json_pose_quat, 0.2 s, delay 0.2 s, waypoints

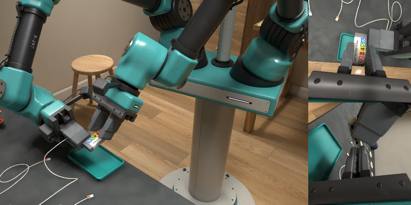R 688 -102 899, 20 97 -13, 22 9 97, 3. L 660 -67 920, 59 -24 -77, -21 -97 14, 24. Camera 1086 300 1330, -75 -41 -52, -48 88 0
{"right": {"position": [0.688, -0.102, 0.899], "rotation": [0.000, 0.153, 0.737, 0.658], "gripper": 0.003}, "left": {"position": [0.660, -0.067, 0.920], "rotation": [0.099, 0.938, -0.078, 0.322], "gripper": 0.024}}

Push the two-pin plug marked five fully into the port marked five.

{"right": {"position": [0.690, -0.097, 0.897], "rotation": [0.003, 0.156, 0.736, 0.658], "gripper": 0.000}, "left": {"position": [0.659, -0.067, 0.921], "gripper": 0.000}}
